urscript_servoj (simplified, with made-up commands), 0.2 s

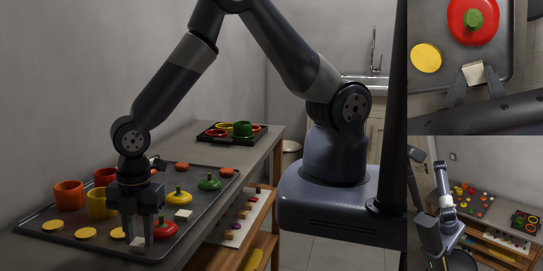R joints -42 52 86 0 43 124, 412 317 33, -1 0 -100, -99 -14 1, 33. Torso joints 580. Base. Camera -3 917 461, 38 -88 -28, -92 -39 -3
servoj([-0.7303, 0.9021, 1.4954, 0.0049, 0.7475, 2.1614])
rq_move(179)
set_torso([0.580])
set_base([0.000, 0.000, 0.0000])

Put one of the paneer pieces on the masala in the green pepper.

servoj([-0.7243, 0.8292, 1.5064, 0.0044, 0.8098, 2.1562])
rq_move(183)
